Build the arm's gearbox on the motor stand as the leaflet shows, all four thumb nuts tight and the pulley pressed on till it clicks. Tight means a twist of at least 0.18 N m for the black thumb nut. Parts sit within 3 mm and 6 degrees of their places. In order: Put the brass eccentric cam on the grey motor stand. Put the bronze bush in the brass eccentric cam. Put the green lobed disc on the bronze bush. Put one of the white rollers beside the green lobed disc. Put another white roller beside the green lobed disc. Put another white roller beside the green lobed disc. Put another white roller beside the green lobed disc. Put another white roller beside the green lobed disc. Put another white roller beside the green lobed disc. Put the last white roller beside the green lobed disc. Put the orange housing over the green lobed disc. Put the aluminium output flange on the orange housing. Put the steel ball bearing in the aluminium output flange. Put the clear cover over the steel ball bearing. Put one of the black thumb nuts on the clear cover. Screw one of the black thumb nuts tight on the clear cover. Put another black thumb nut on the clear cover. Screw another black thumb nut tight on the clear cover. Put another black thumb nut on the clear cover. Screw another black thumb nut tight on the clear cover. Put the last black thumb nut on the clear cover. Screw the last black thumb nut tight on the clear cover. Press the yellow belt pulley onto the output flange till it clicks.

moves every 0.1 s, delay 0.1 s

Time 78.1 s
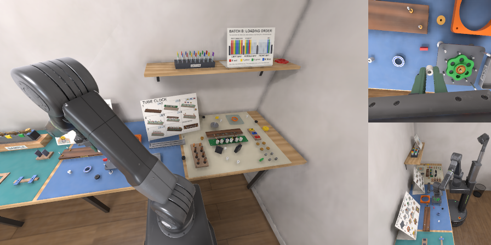C542 R387647356499600500595501531013e442527312 E491541

R517522501
R507522501
R503516500
R501508500
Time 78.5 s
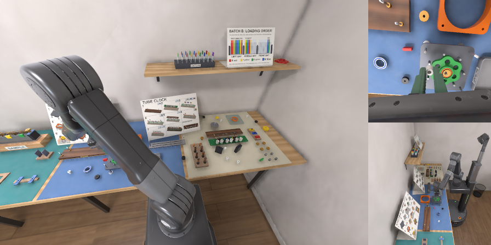C542 R393656357500600500595500531013e440530314 E491541

hold
hold
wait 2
R500499500
hold
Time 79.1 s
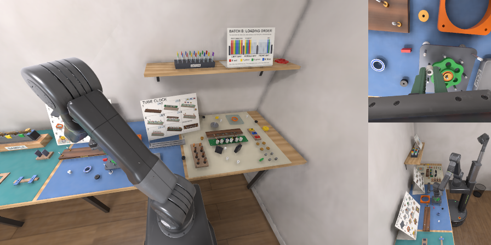C542 R394657357500600500595500531013e439530315 E491541

hold
hold
R501501500
R501502500
R501502499
